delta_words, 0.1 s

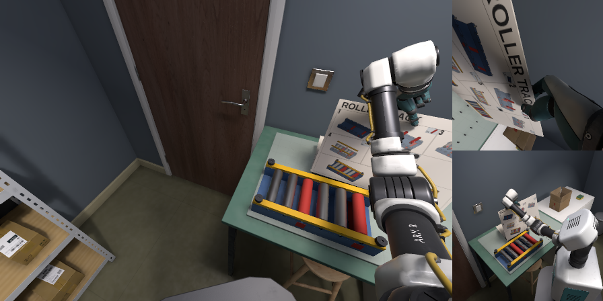R 557 341 463, 54 74 -40, 37 22 90, 0, tips 16 40 124, 22 53 125, 6 53 124, -10 43 55, -22 42 51. Base. Camera 653, 0 71 71, 100 0 0

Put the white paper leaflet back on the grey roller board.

R left 37 down 1 away 16 tipaway 0t500522490i498489495m499491495r500500500l500500500 B500500500
